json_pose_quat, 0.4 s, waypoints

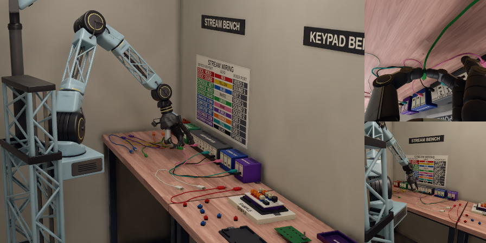R 645 18 71, 17 -25 -95, 91 42 5, 4, tips 0 -16 158, 30 95 176, 0 11 160, -30 95 176. Base. Camera -899 -2158 818, 57 79 -23, 81 -58 1
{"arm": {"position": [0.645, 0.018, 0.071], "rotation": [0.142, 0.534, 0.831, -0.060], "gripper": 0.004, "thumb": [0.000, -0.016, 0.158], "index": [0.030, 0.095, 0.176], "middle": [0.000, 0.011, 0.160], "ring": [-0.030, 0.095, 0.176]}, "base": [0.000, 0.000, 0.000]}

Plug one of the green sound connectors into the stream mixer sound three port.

{"arm": {"position": [0.674, 0.001, 0.071], "rotation": [0.159, 0.326, 0.932, -0.025], "gripper": 0.000, "thumb": [0.000, 0.001, 0.147], "middle": [0.000, -0.016, 0.141]}}
